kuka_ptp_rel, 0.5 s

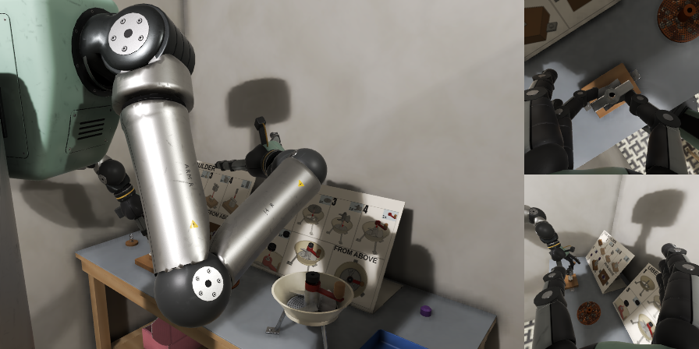R joints -27 18 41 134 -62 12 115, 433 -260 409, 76 64 -7, 64 -72 26, 126, tips 0 -75 145, 23 74 147, 0 74 147, -23 74 147. L joints 33 32 -47 84 -59 -31 136, 563 111 101, 25 -37 -89, -85 -53 -2, 30, tips 0 25 145, 23 -78 145, 0 -23 147, -23 -79 145. Torso joints 920. Base. Camera -503 -610 621, 92 31 -25, 32 -95 0

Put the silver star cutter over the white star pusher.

L: PTP_REL {A1 -1.04, A2 -1.00, A3 -0.95, A4 -3.35, A5 3.58, A6 0.81, A7 -3.82}
L: GRIP(15.8)
